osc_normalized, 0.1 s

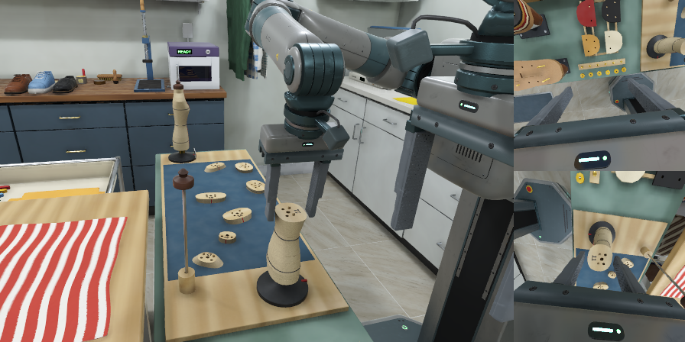R 525 62 190, 0 -18 -98, 100 -3 0, 67. L 474 353 298, 0 0 -100, 0 -100 0, 128. Base. Camera 741 579 509, -25 -88 -40, -96 26 3

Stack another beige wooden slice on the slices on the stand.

[-0.009, -0.111, 0.050, -0.001, 0.000, -0.083, -0.05, 0.000, 0.000, 0.000, 0.000, 0.000, 0.000, -1.00, 0.000, 0.000, 0.000]
